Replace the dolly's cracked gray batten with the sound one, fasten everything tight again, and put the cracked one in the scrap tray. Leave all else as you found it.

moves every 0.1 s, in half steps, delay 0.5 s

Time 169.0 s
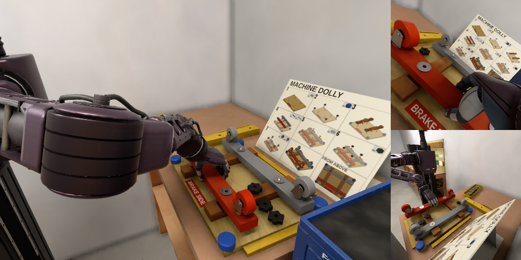C524 R500592377494599512587500549036t512517604i517566605m503565605r490564602l476562592e468525298

R495500504
R497502503t504541481i501477495r500494499l501498500
R496502501
R496502501500500500500
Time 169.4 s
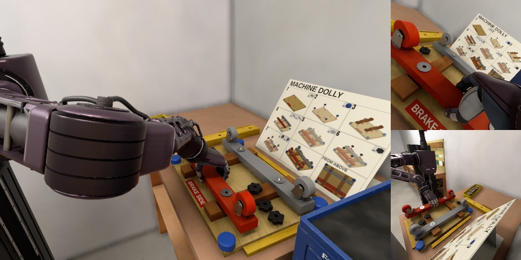C524 R500594377493599512587500549036t512517604i517566605m503565605r490563602l476562592e469526299

R499500503
R501500504
R496500501
R492502501
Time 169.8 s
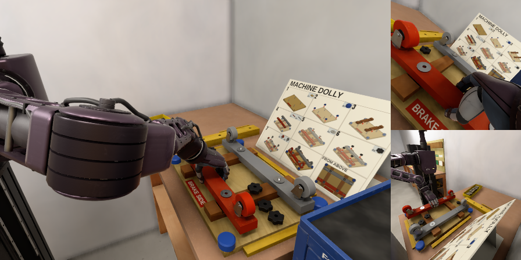C524 R500594377494599512588500548036t512517604i517566605m503565605r490564602l476562592e469526299

R496502501
R501504502
R498504501
R495506498
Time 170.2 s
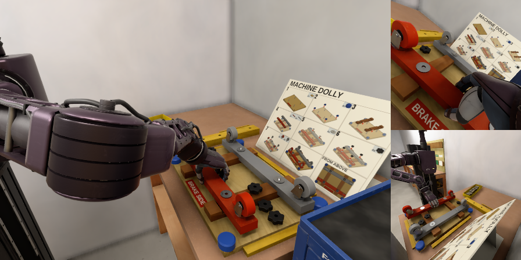C524 R500595377494599512588500548036t512517604i519566605m503565605r490563602l477562592e469526299

R495506498
R497508499t505542480m500487497l499498500
R498508501
hold
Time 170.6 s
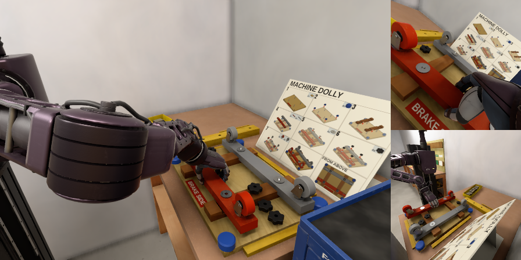C524 R500595377494599512588500548036t512517604i519566605m503565605r490563602l477562592e469527299

hold
R498504501
R498498501499498503500
R498494501
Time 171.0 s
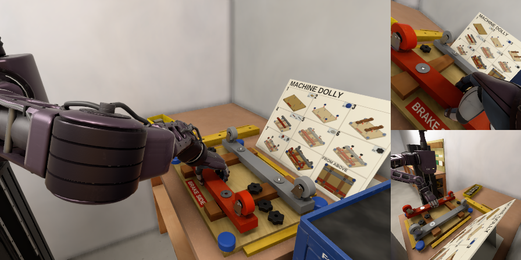C524 R500596377494599512587499548036t512517604i519566605m503565605r490563602l477562592e469527299

R496490500
R496486501
R498484501
R499486503t504541480i498476494l501499500
R498490501
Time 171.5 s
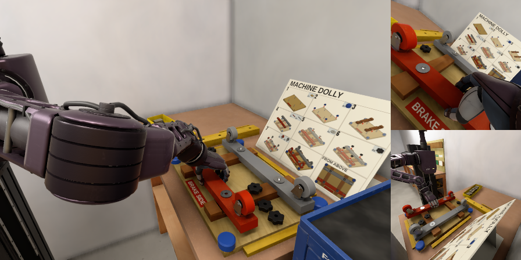C524 R500596377494599512587500549036t513517604i519566605m503565605r490563602l476562592e469527299

hold
hold
hold
R499498498504502499500
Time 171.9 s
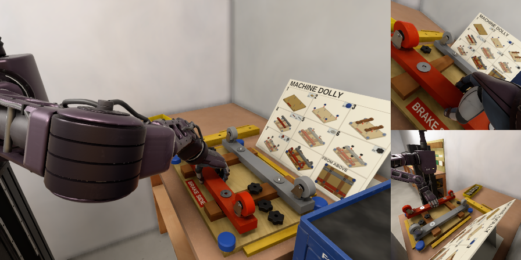C524 R500594377493599512587500549036t513517604i519567605m503565605r490563602l476561592e469526298

R500500496506502500500
R501500497
R503500501
R502500506
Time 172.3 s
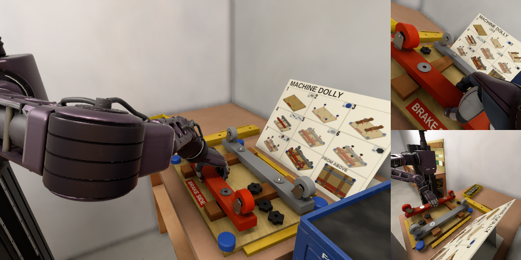C524 R500593377493599512587500549036t513517604i517567605m503565605r489563602l476562592e469526298

R500498506
R496498506
R493498505
R493498503t503541480r500495500l500498500
